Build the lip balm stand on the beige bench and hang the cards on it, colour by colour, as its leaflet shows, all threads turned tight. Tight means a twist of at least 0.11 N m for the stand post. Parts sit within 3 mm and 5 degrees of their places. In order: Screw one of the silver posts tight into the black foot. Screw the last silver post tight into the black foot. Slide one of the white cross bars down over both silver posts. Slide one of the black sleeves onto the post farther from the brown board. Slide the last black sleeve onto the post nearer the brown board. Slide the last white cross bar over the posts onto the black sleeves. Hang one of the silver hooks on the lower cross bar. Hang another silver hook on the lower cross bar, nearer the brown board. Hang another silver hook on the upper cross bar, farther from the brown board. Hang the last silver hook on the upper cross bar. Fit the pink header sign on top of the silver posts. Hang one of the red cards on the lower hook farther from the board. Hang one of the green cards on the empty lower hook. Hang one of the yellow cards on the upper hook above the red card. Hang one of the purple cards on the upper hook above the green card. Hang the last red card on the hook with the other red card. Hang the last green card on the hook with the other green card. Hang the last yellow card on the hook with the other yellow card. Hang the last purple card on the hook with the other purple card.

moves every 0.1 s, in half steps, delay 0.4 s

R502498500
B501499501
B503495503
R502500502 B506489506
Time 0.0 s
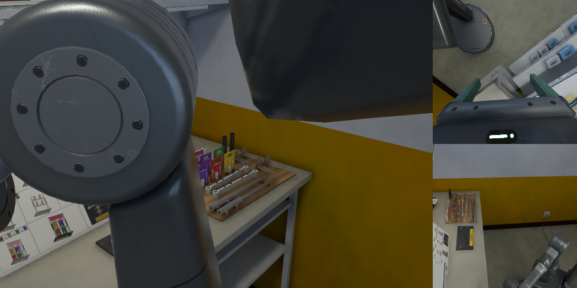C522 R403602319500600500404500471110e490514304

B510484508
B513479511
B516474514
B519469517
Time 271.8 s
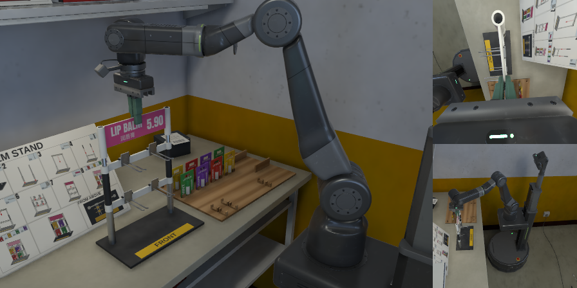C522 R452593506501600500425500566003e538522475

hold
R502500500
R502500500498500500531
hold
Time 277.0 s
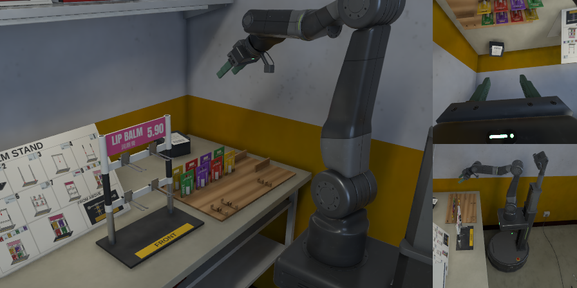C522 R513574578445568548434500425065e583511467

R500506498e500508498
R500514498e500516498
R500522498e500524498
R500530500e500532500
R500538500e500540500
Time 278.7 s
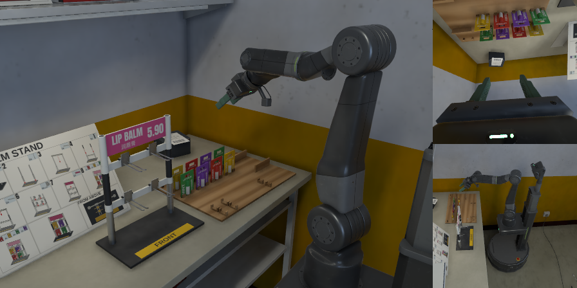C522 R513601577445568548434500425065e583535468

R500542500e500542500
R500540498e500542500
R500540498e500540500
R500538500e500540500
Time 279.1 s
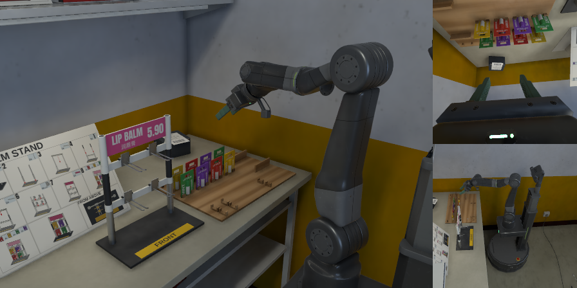C522 R513610577445568548434500425065e583545468

R500540500e500540500
R500540500e500540500
R500540498e500540500
R500540498e500540498
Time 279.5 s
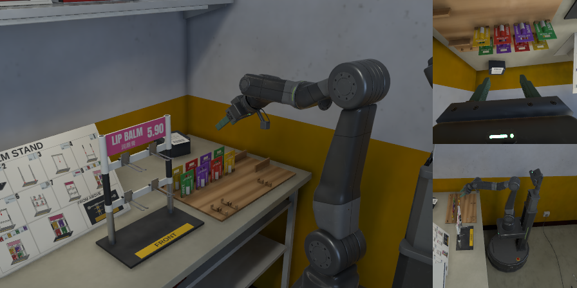C522 R513620577445568548434500425065e583554468

R500538498e500540498
R500538500e500540500
R500538500e500540500
R500540500e500540500
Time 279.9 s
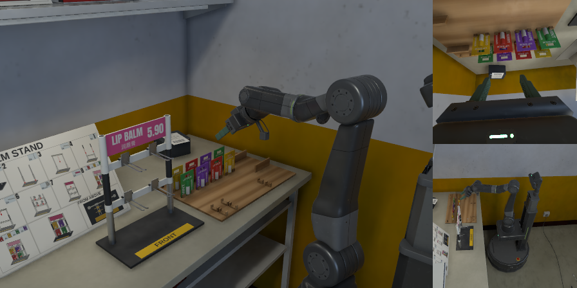C522 R513629577445568548434500425065e583563468

R500538498e500540498
R500538498e500540498
R500538500e500540500
R500536500e500540500
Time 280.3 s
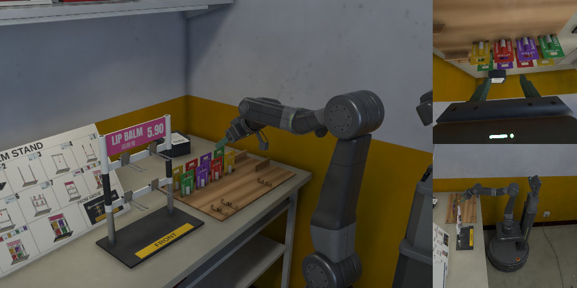C522 R513637577445568548434500425065e583572468

R500530500e502540498
R500522498e502534496
R500514498e502520498
hold
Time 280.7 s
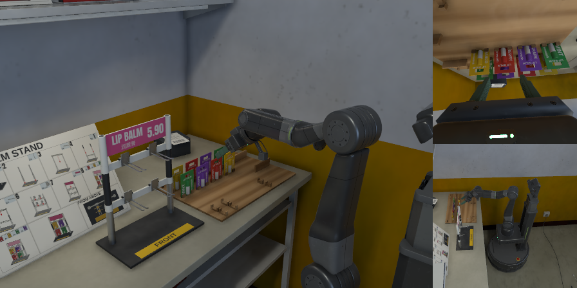C522 R513646577445568548434500425065e583580468

R500504500
hold
hold
hold
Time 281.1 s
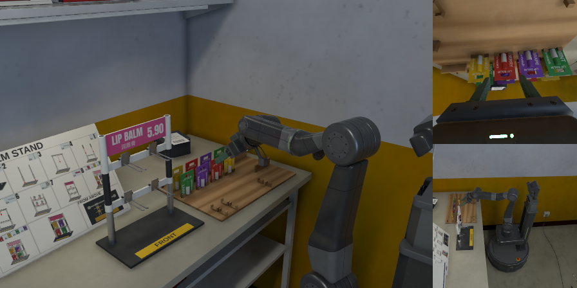C522 R513650577445568548434500425065e583587467

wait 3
R496508504
R490516510
R481528515
R477534519
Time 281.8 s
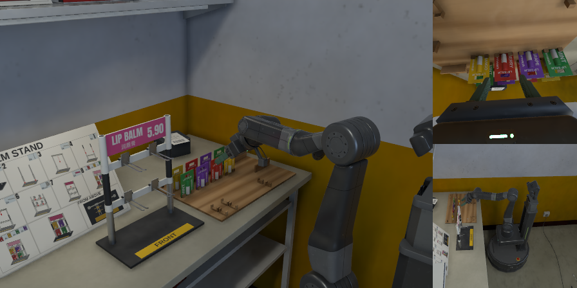C522 R513651577445568548434500425065e583587468

R477536519
R479534517
R484526513
R488520510
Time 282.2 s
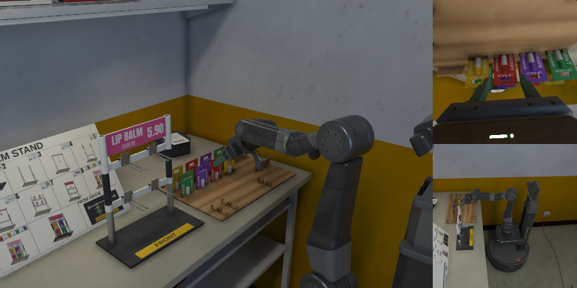C522 R510655580445569548434500425065e581587471

hold
hold
hold
R500500500500500500496
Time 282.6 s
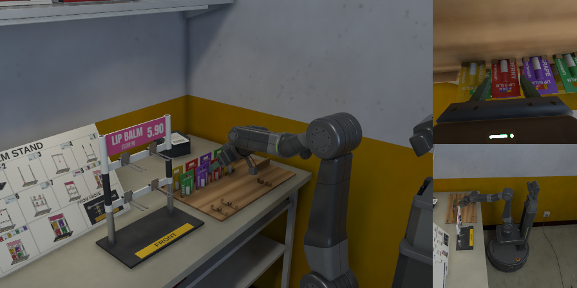C522 R505662584445569548434500425065e576588477

hold
hold
hold
R502500498500500500496
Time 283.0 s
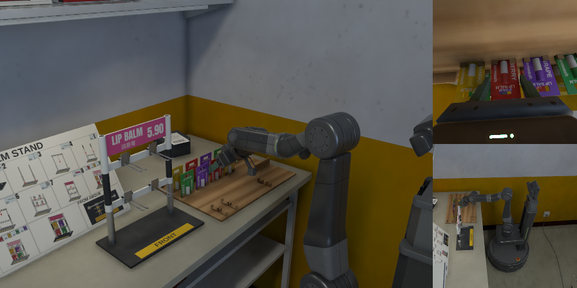C522 R505663584445568548434500425065e575588478

hold
R500500498500500500496
hold
hold
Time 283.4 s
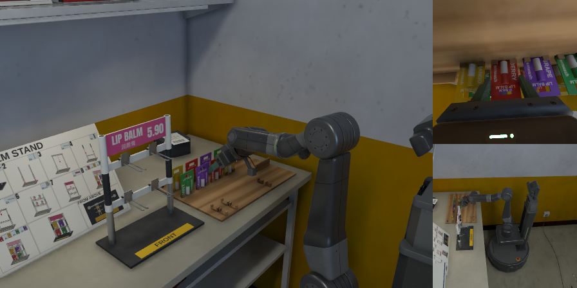C522 R505663584445569548434500425059e575588478

R500500500500500500506
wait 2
R500488498
R500472498
R502452498502500498500
R504436498502500496500
R506414494502498490500
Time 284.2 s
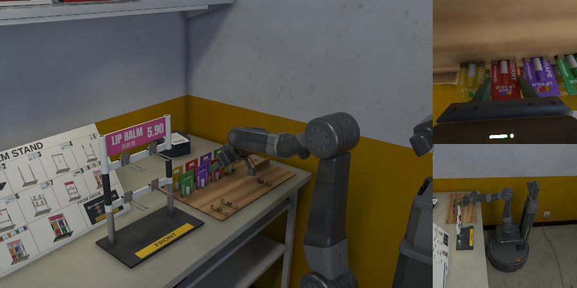C522 R505663584445569548434500425059e575588478

R508404488505496484500
R507412476505496484500
R503430460503496484500
R494456432500498486500
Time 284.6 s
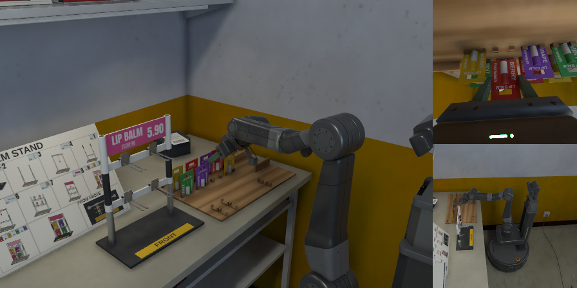C522 R505651584447569549434502425058e577588475

R485480407498500490500
R479498395496500494500
R477508395496498496500
R477516395494498496500
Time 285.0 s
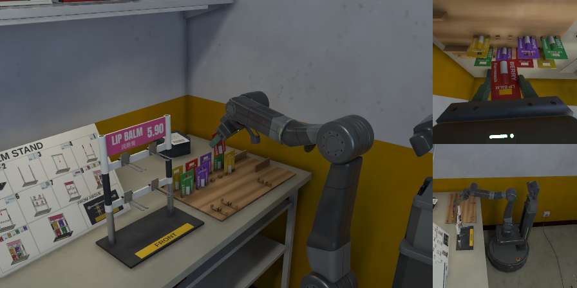C522 R507634577454574549437512423058e581587470

R475522395494500498500
R473526397494500498500
R475528397494500500500
R473528397492500500500
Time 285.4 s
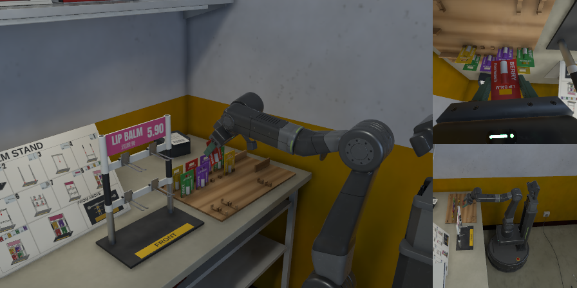C522 R502633554458577547438514423058e591588462

R469528399494500500500
R463530401494500502500
R459530403496500504500
R455528405496502506500
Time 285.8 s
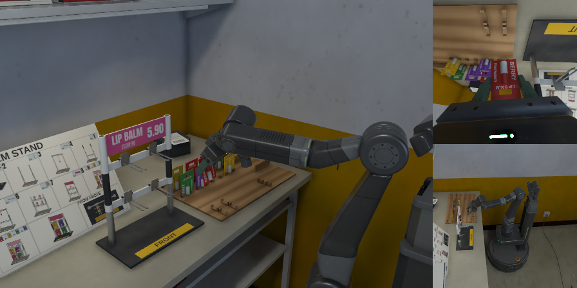C522 R497639531459579545437512423058e600589461

R451526406498502506500
R443526410500500508500
R433524416500500512500
R426520426501500516500
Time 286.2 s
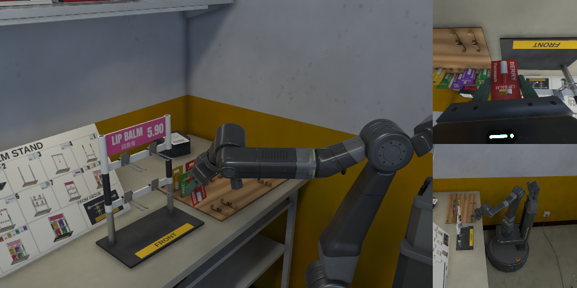C522 R489645510459580544436509423058e603589466

R422516437505502518500
R431512456505502516500
R445508472506500512500
R466504487504500508500
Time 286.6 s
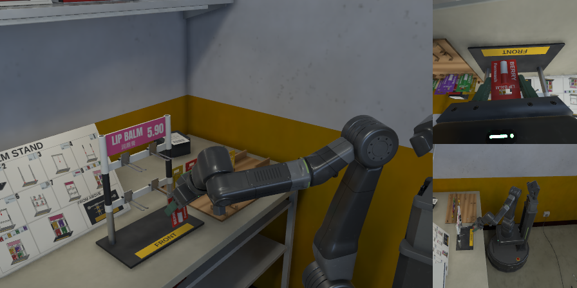C522 R476649490453576545435505424058e595588469

R484502493
R496500498500500502500
hold
hold
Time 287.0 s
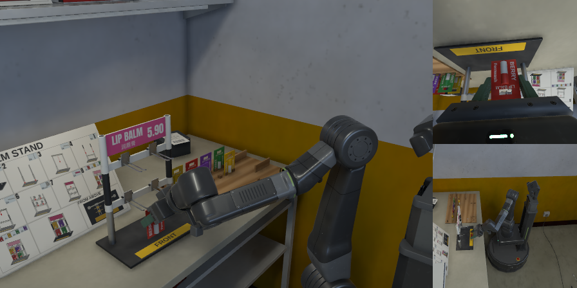C522 R463652481447569549434501425058e582587467

hold
hold
R500500504
R502500504
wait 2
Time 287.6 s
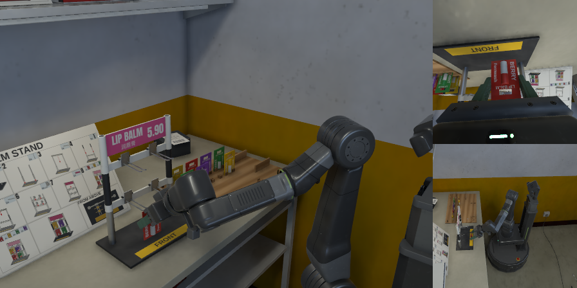C522 R462652481446568549433500425058e580587466

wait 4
R492498510
R481498517
R475500521500500502500
R475504523
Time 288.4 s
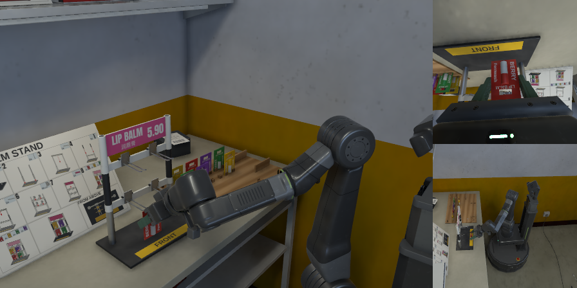C522 R462652481446568549433500425058e580587466

R471504527
R469502531
R467500533
R467500531
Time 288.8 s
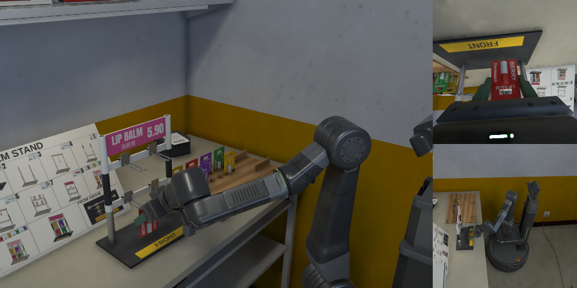C522 R458652484445568549433500425058e577588466

R475502525
R483502515
hold
R500500502
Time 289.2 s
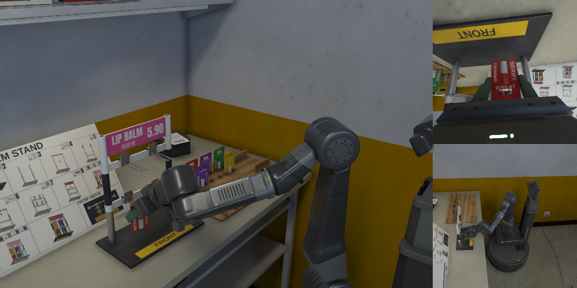C522 R451653491445568549433500425058e571588465

hold
hold
hold
hold
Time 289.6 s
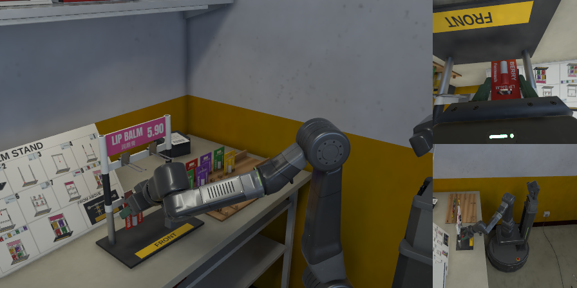C522 R447653494445568549433500425058e567589465

hold
R502498500500500500510
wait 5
R508492494
R516484487
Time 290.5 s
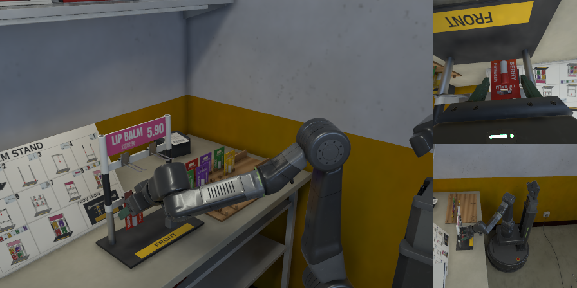C522 R447653494445568549433500425069e567589465

R533478473
R549476460
R564484450
R570494452500500500496
R571506478
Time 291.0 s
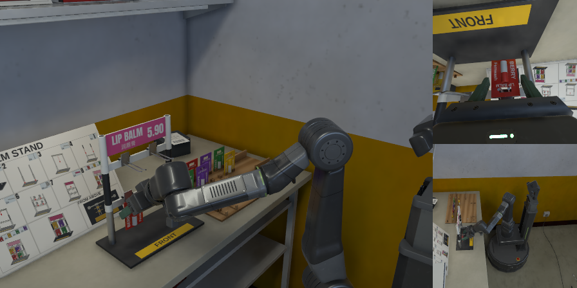C522 R448652493445568549433500425068e569588465

R572512514498500498500
R569518546
R562520568500498496500
R555520580
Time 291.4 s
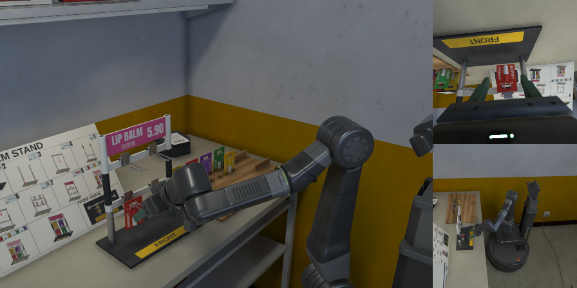C522 R461648483445568549434500425068e581587467

R551518586
R545514589
R537510591
R529502593
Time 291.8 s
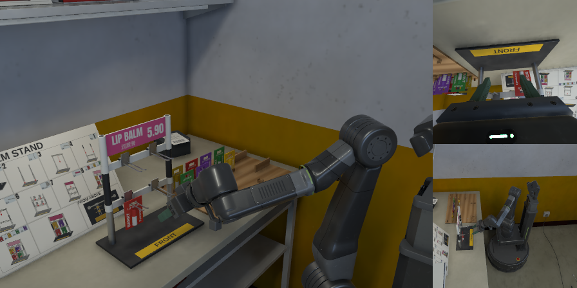C522 R476652491445569548434501425064e595588470

R519492597
R509488598
R503486600500500502500
R499484596
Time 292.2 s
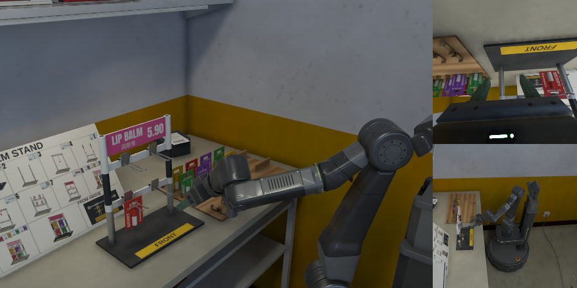C522 R486655511446569548435501424064e604589467

R497486588
R498490570502502500500
R496490552
R497492530
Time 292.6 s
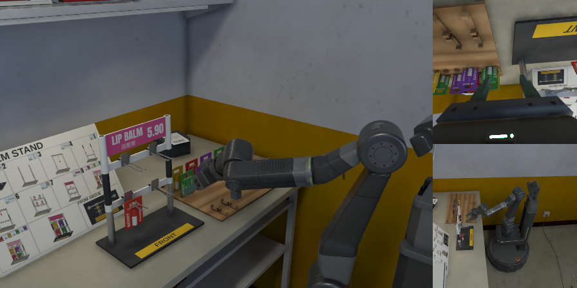C522 R489653532445569547435500424064e598589462

R500498514
hold
hold
hold
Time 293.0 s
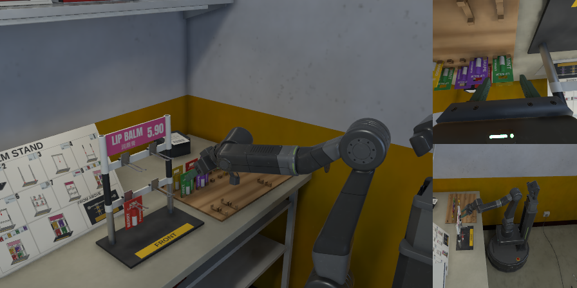C522 R488651548445568548435500424064e590588464

hold
hold
R500498498
hold
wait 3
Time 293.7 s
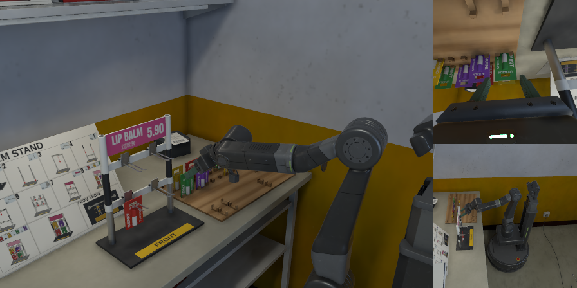C522 R488650549445568548434500425064e589588464

hold
R500500500
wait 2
R494508504
R488518510
R481528515
R477536519498500500500
R477536519
R479534517
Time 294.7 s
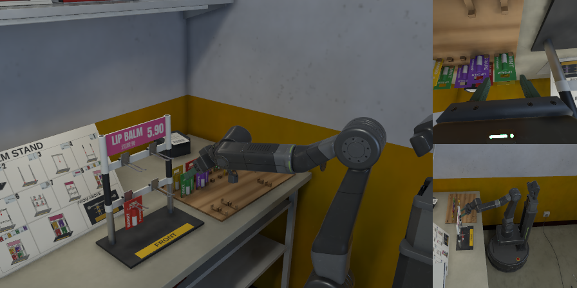C522 R487652550445568548434500425064e588588465

R486526514
R490518512
R494510506
hold
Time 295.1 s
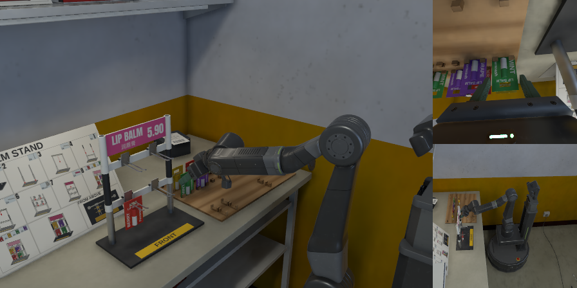C522 R482659554445569548434500425064e581587469

hold
R502498498500500500496
hold
hold
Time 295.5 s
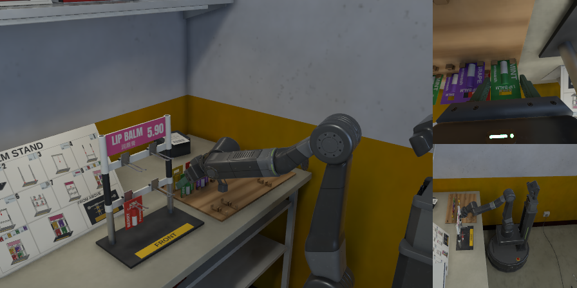C522 R480663556445569548434500425064e576588472

R500500500
R500500500500500500496
hold
hold
hold
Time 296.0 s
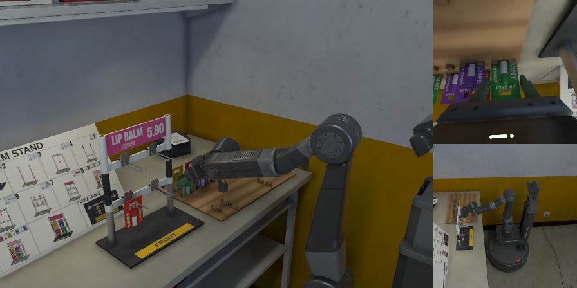C522 R480663556445569548434500425060e576588472

R500488500500500502496
R500474498
R502460496
R506452488500502498500
R513458460
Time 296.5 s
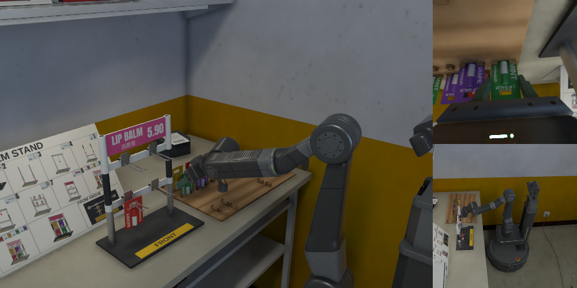C522 R480663556445569548434500425059e576588472

R522470431498504498500
R527480411498504496500
R525490401498502494500
R521498397498502494500
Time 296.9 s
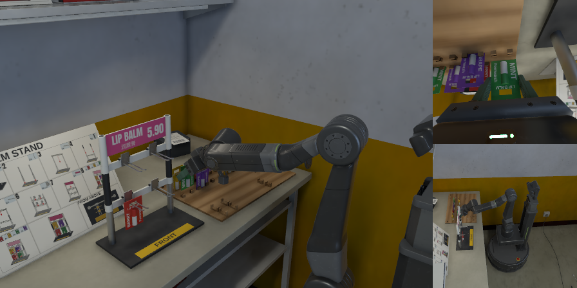C522 R481654554446569548434500425059e580588470

R517502397498502494500
R511506396498500496500
R501510398498498496500
R481510403500496500500
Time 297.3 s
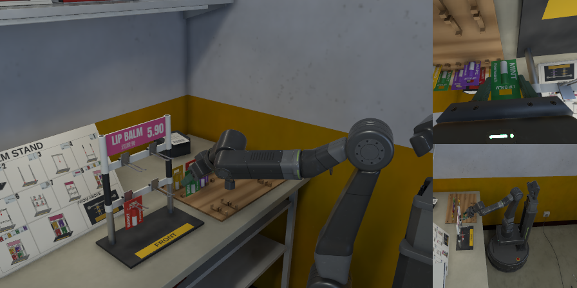C522 R486650534449571549432501427059e593588464

R463506415500496504500
R454502438500496508500
R455500465502496508500
R469500483502496506500
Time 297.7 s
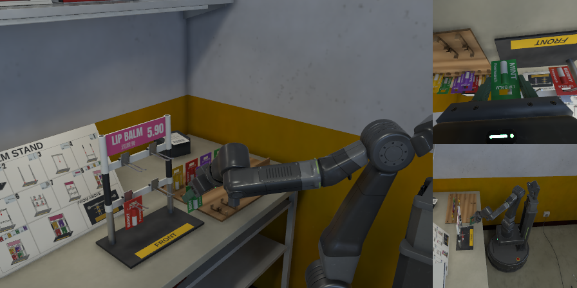C522 R488651511451572549432503427059e604589466

R484500493500498504500
hold
R498500500
hold
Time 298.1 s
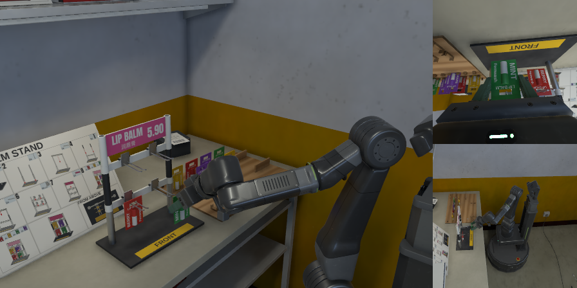C522 R479652499446569549433501426059e599589469

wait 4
R492500510
R483500519
R477504523500498502500
R473504525
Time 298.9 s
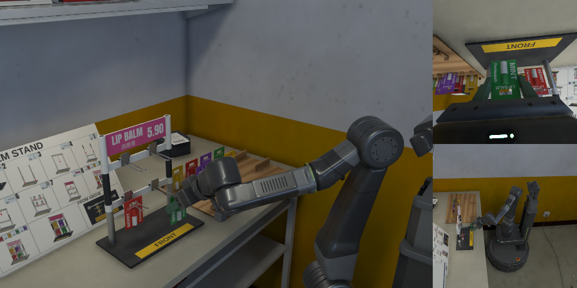C522 R478652499445568548434500425059e598588469

R471504527
R467502529
R465500531
R465500533
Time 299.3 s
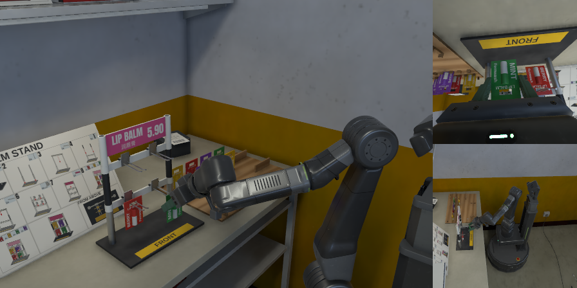C522 R474652503444568548434499425059e594588468

R473502525
R483504515
hold
R500498502
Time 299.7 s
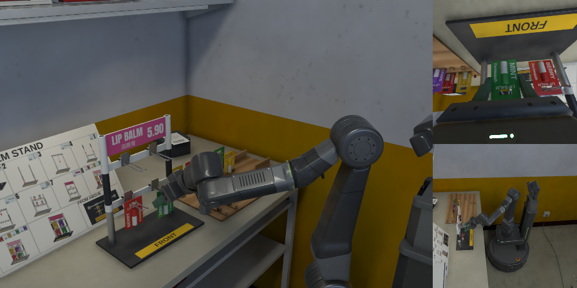C522 R466653509444568548434499424059e586587467

hold
hold
R500500500
hold
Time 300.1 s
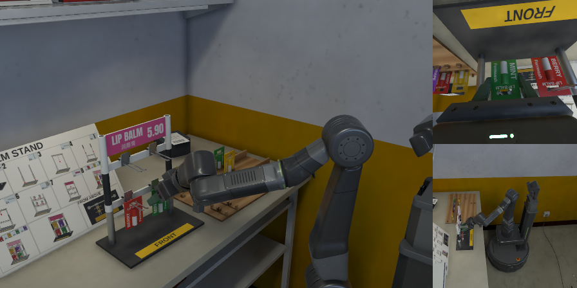C522 R463653512444568548434499425059e581587468

hold
R502500500500500500510
hold
hold
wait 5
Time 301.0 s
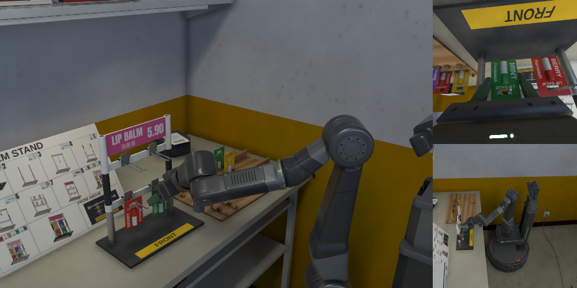C522 R463653512444568548434499425069e581587468

R506490494
R516482487
R535476469
R554478454
R566484450
R567496456500502498496
